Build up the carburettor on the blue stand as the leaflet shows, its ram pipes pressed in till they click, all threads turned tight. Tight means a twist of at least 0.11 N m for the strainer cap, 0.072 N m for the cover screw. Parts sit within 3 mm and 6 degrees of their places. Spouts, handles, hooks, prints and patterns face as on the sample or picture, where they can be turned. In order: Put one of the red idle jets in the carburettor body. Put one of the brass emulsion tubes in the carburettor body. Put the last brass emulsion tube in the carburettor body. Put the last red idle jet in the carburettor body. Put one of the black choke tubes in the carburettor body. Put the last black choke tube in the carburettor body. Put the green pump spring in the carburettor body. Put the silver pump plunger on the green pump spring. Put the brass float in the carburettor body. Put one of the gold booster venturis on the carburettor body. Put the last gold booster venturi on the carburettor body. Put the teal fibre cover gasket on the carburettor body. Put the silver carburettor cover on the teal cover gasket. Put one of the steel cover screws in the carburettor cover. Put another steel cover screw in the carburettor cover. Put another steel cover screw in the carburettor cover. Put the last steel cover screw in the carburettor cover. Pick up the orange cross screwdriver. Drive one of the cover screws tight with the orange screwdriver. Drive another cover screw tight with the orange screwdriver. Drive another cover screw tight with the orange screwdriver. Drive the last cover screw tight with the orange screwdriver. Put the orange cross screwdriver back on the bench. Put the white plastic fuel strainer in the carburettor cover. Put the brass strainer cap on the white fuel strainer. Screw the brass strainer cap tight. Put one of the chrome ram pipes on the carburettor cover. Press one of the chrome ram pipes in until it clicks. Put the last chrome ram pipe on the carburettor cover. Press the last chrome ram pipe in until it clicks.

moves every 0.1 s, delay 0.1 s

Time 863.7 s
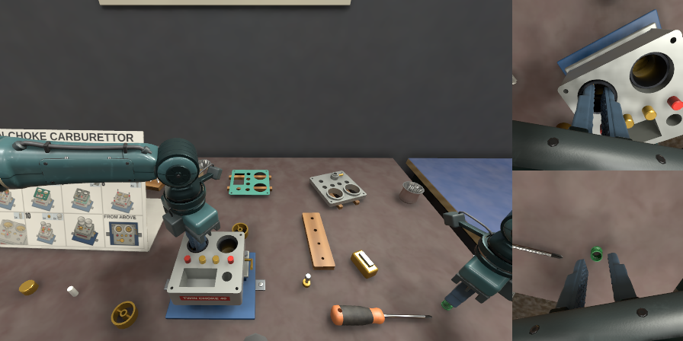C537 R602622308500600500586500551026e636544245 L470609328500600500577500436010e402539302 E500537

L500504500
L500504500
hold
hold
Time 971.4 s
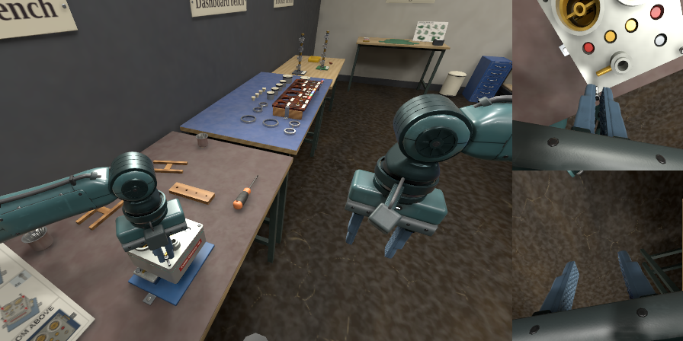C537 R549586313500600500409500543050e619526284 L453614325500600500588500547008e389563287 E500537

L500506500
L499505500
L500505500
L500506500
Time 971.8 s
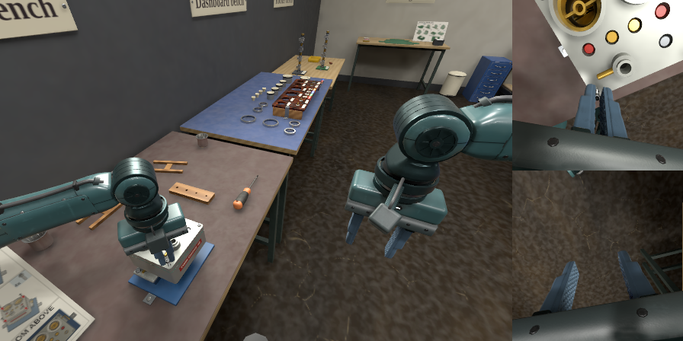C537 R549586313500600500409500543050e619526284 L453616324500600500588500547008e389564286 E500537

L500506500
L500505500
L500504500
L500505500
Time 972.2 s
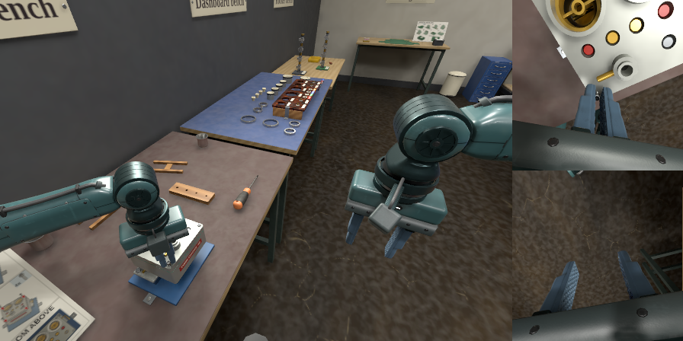C537 R549586313500600500409500543050e619526284 L453618325500600500588500547008e389565287 E500537

L500500500
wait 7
L500501500
hold
L500502500
hold
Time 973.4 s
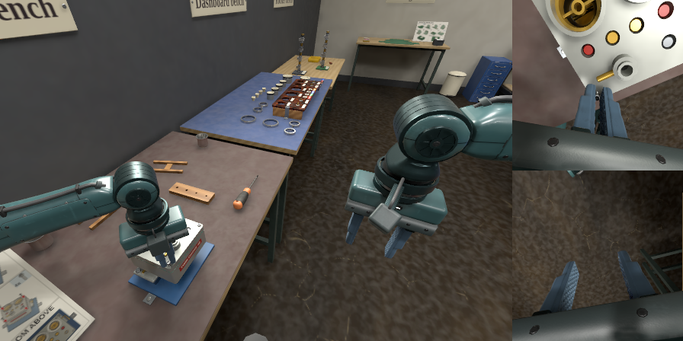C537 R549586313500600500409500543050e619526284 L453618325500600500588500547008e389565287 E500537

L500504500
L500505500
hold
L500500500
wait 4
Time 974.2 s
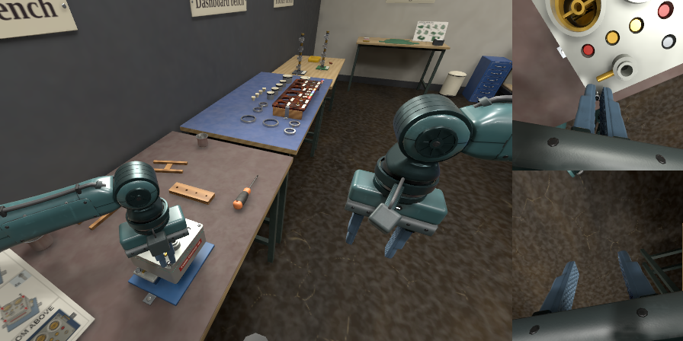C537 R549586313500600500409500543050e619526284 L453618324500600500588500547008e389565286 E500537

hold
hold
hold
L500501500
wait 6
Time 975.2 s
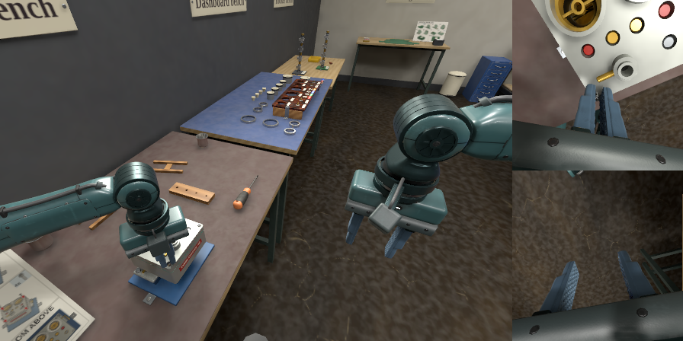C537 R549586313500600500409500543050e619526284 L453618324500600500588500547008e389565286 E500537

L500501499
L501501500
hold
L500501500
L500502500
L500503500
hold
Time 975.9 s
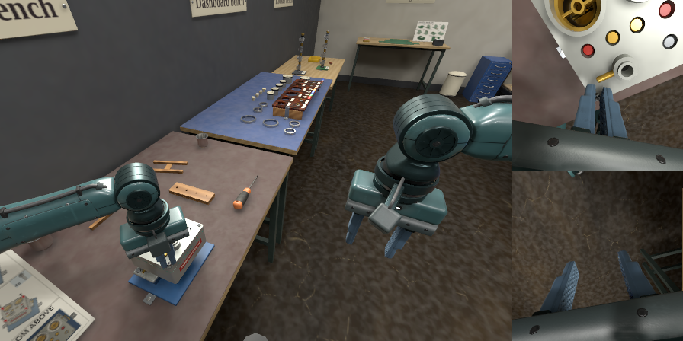C537 R549586313500600500409500543050e619526284 L453618325500600500588500547008e389565286 E500537

hold
L500500500
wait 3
L500500500500500500510
L500500500500500500507
hold
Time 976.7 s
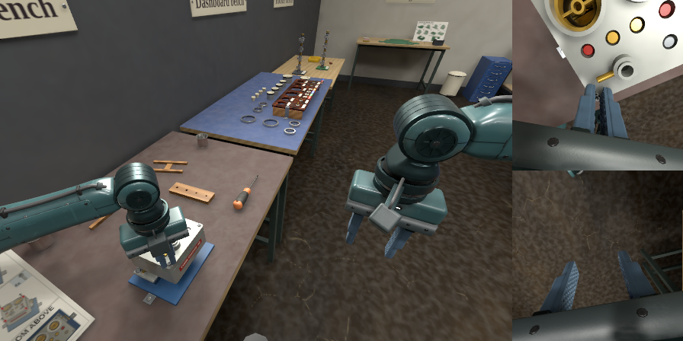C537 R549586313500600500409500543050e619526284 L453618324500600500588500547015e389565286 E500537

hold
L500499500
L500495500
L497488501
L488479502500501500500
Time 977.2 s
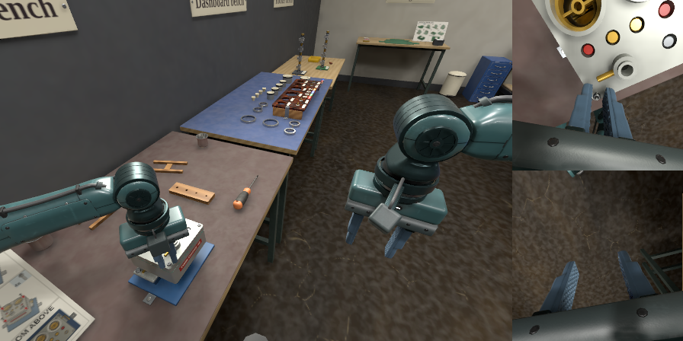C537 R549586313500600500409500543050e619526284 L453617324500600500588500547015e388564286 E500537

L476474504500501500505
L460474506500502500500
L448478508
L442481510500503500500
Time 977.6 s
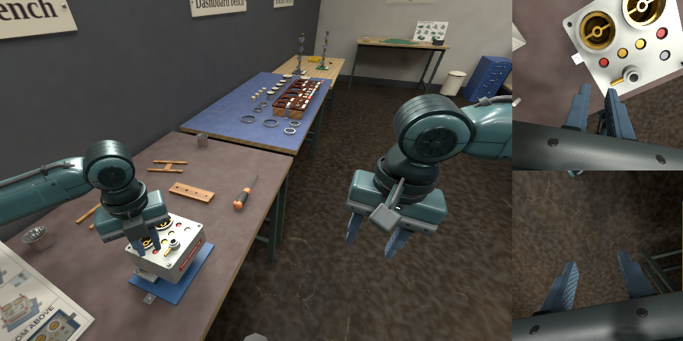C537 R549586313500600500409500543050e619526284 L440606327500600500589500545020e380557278 E500537

L440484510500503500500
L440488509500503500500
L438490508500503501500
L439491507500503501500
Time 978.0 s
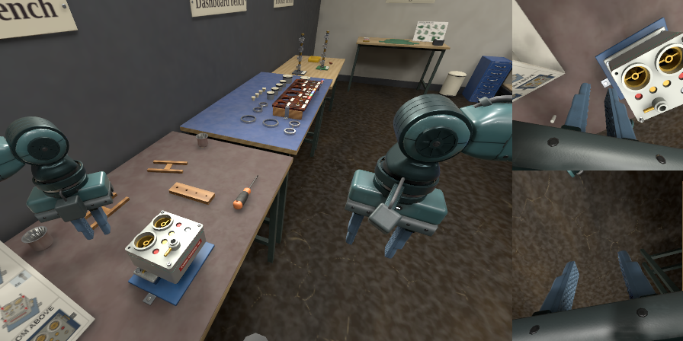C537 R549586313500600500409500543050e619526284 L413599331501600500591499541020e373552266 E500537

L438493506500504500500
L438496505500504500500
L438500503500504501500e495492487
L437504500500504501500
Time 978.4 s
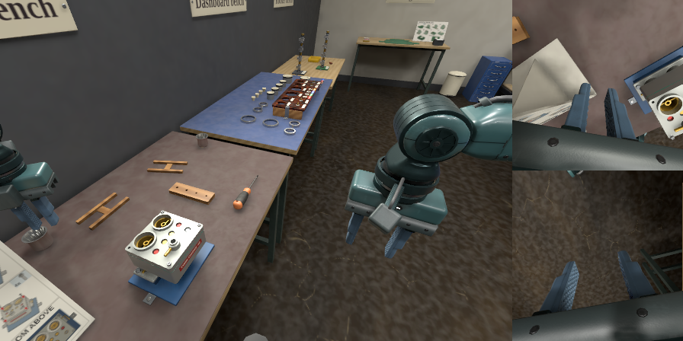C537 R549586313500600500409500543050e619526284 L385596333501600500593499536020e370549259 E500537

L438508496500503501500
L440515491500503501500
L444523486500503501500
L452531481500503500500
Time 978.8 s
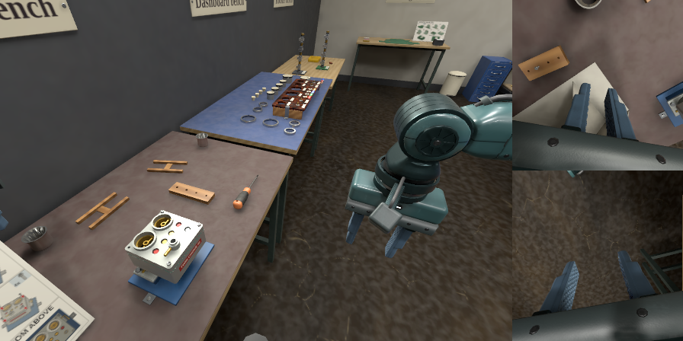C537 R549586313500600500409500543050e619526284 L358601330501600500595500532020e369548255 E500537

L459538476501503500500
L467544471501503501500
L475547468500503501500
L481547469
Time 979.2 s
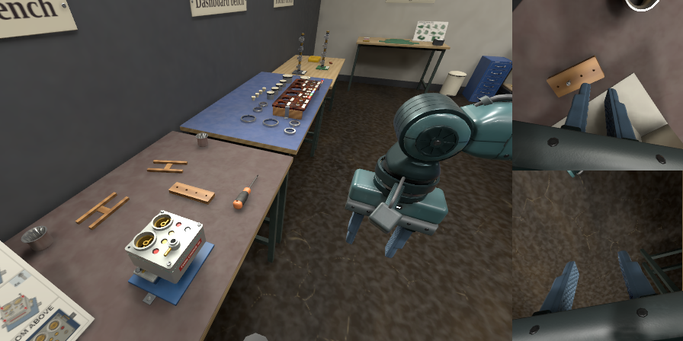C537 R549586313500600500409500543050e619526284 L342619318500600500596500527020e368549249 E500537

L487542473500501500500
L491530480
L496518488
L499508494
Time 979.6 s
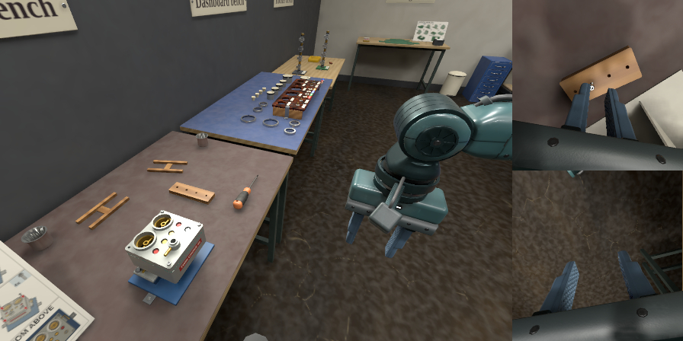C537 R549586313500600500409500543050e619526284 L336635307500600500597500526020e368550246 E500537

hold
hold
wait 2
L499503501
L499507500
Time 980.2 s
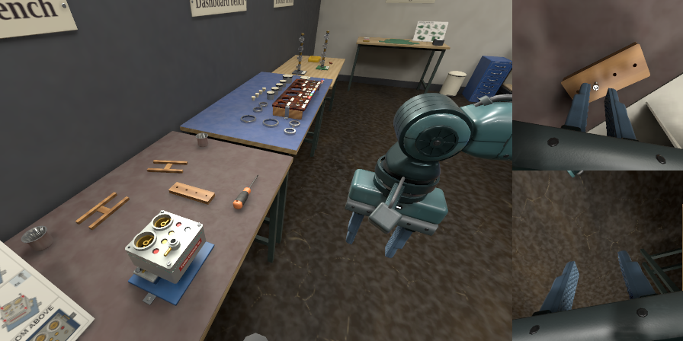C537 R549586313500600500409500543050e619526284 L336636306500600500597500526020e368550246 E500537

L499511500
L500512500
L500510499
L500507500
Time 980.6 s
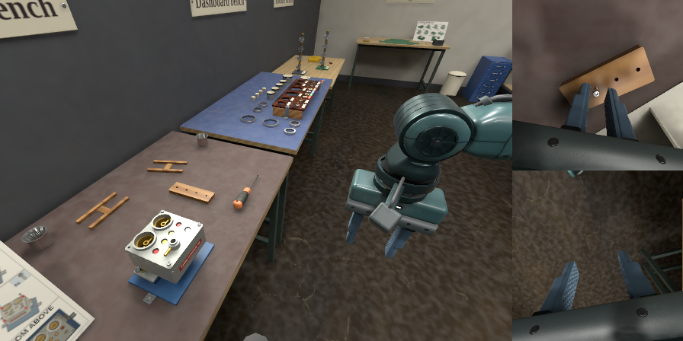C537 R549586313500600500409500542050e619526284 L336640306500600500597500526020e368552248 E500537

L500504500
hold
hold
L500499500500500500480
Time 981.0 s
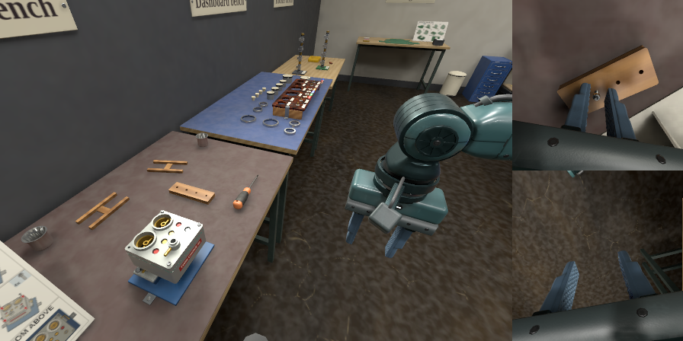C537 R549586313500600500409500543050e619526284 L336642306500600500597500526020e368553248 E500537

hold
hold
hold
hold
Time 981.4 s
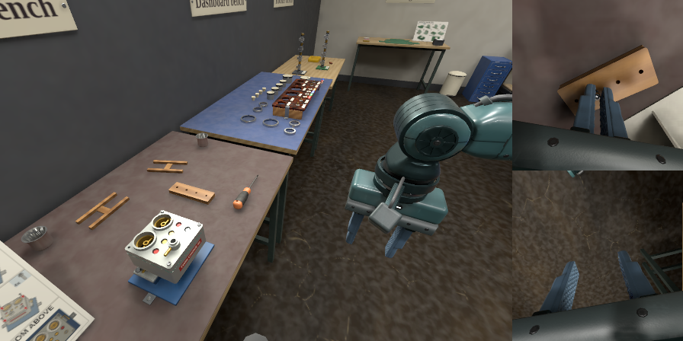C537 R549586313500600500409500543050e619526284 L336642306500600500597500526008e368552248 E500537

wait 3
L500494500
L500486500
L500478502
L502471505
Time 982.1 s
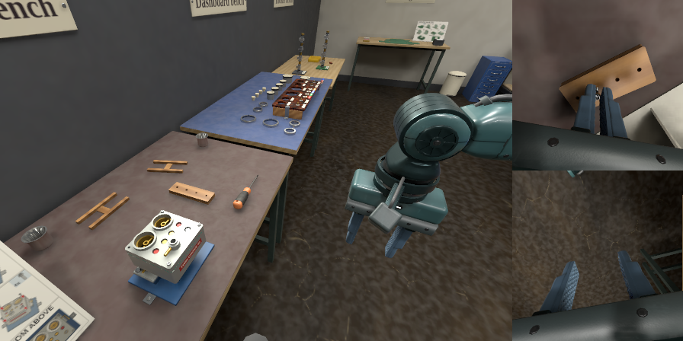C537 R549586313500600500409500543050e619526284 L336638306500600500597500526008e368550246 E500537

L507461514500502500500
L512455523500503500500
L518456529500503500500
L525459533500503500500
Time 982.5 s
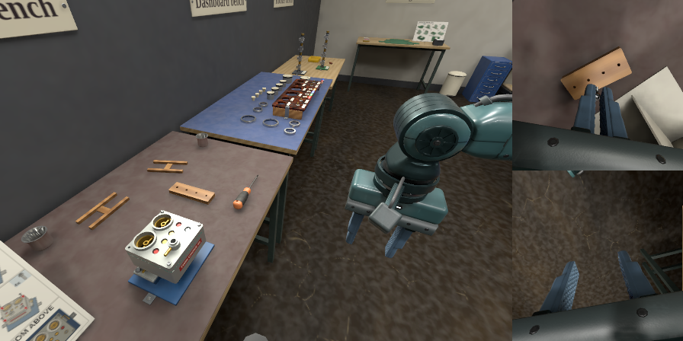C537 R549586313500600500409500543050e619526284 L339620314500600500597500523008e368548247 E500537

L532464533500504500500e503501519
L538470531500504500500e504500519
L546475527500504500500e504501518
L551481521500504500500e504502515
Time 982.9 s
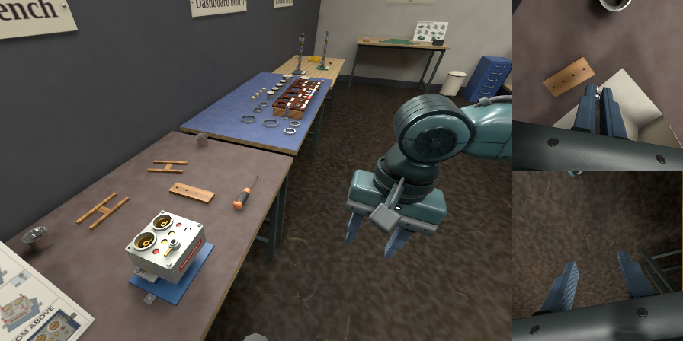C537 R549586313500600500409500543050e619526284 L355605328500600500598500518008e369549255 E500537

L555488513500504500500e503502512
L557495504500504500500e502502508
L558500496500504499500e501502504
L557504490500504499500e500501500
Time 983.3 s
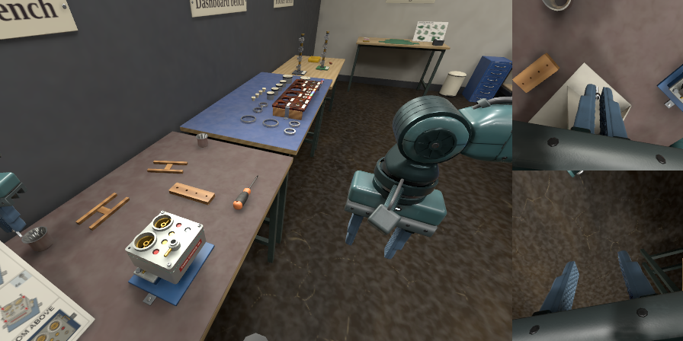C537 R549586313500600500409500542050e619526284 L379600333499600500599501511008e370550258 E500537

L555508483500504499500e500501499
L553512478499504499500e499502497
L550515473499503499500
L547517470500503499500
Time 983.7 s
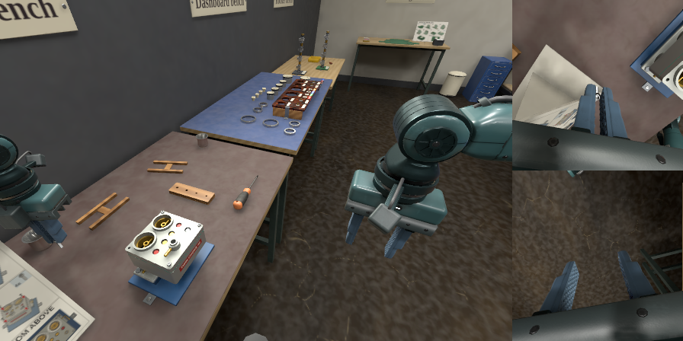C537 R549586313500600500409500543050e619526284 L404604325499600500600501505008e370550258 E500537

L543518467500503499500
L537517468
L527512477
L516507486
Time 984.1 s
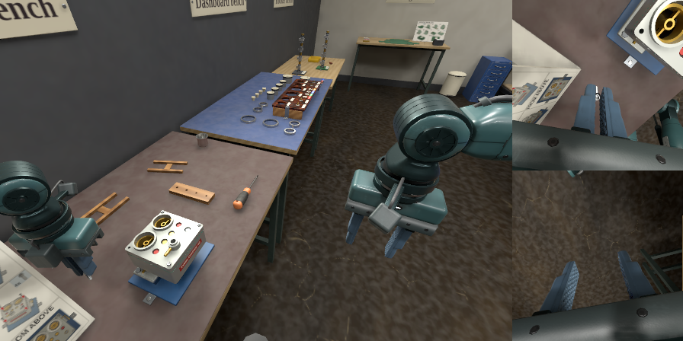C537 R549586313500600500409500543050e619526284 L421611312500600501600500502008e370552257 E500537

L507504493
hold
hold
hold
R500505500e500505500 L500505500e500504501
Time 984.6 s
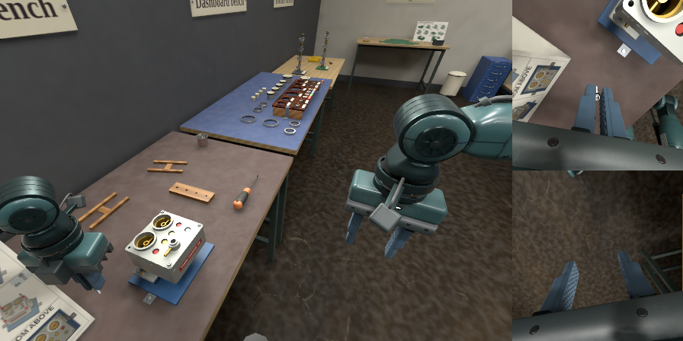C537 R549586313500600500409500543050e619526284 L424613309500600500600500502008e370553257 E500537

R500513500e500513500 L500513500e500512501
R500520500e500520500 L500520500e500520501
R500524500e500523500 L500524500e500523500
R500526500e500524501 L500526500e500524501
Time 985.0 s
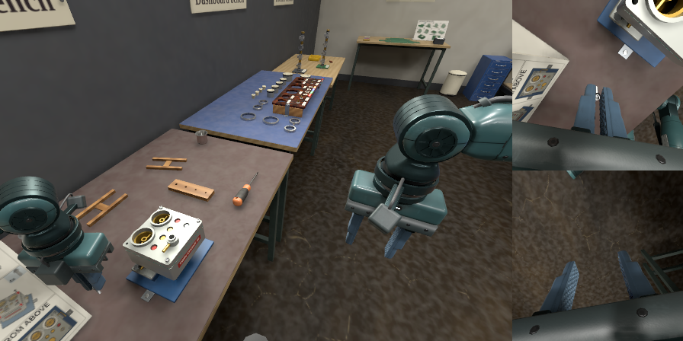C537 R549586313500600500409500543050e619527284 L424613309500600500600500502008e370554257 E500537

R500525500e500523501 L500525500e500523501
R500521500e500521500 L500521500e500521500
R500514500e500517499 L499514500e500518500
hold
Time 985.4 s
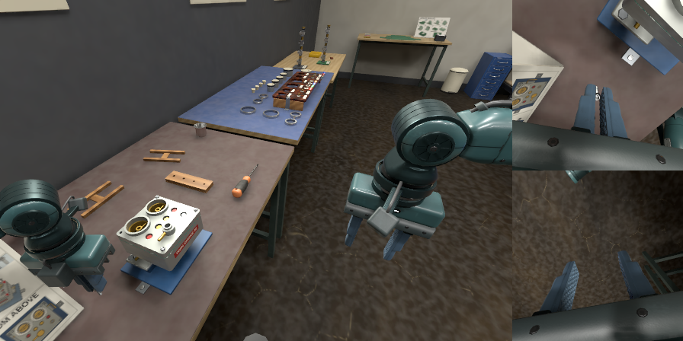C537 R549587313500600500409500543050e619527284 L424614309500600500600500502008e370553257 E500537

L500500500
hold
hold
hold
